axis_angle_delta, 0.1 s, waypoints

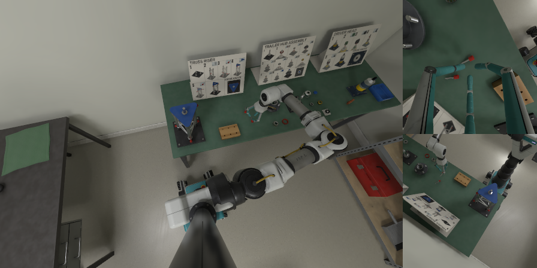R 430 -542 872, 7 -2 -100, -30 95 -4, 28, tips 0 -21 199, 18 10 200, -17 10 199. Base. Camera 53 -30 1866, 34 -11 -93, -31 -95 -1

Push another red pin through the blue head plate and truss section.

position: 0.0 -0.1 -0.8; rotation: -0.39 0.89 -0.23 0.3; gripper: 2.8; thumb: 0.0 0.0 0.0; index: 0.0 0.0 -0.1; middle: 0.0 0.0 0.0
base: 0.0 0.0 0.0
